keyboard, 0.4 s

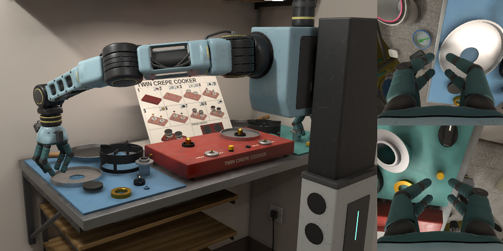R 475 400 1552, 0 100 0, 73 0 -68, 30, tips 19 -23 131, 19 23 131, -19 23 131, -19 -23 131. L -396 403 1134, 0 100 0, 66 0 75, 20, tips 18 18 131, 19 -18 131, -19 -18 131, -19 17 131. Base. Camera 464, 0 23 97, 100 -1 0

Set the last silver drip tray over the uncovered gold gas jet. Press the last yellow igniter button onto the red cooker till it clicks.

R> f27 L> f27 w1
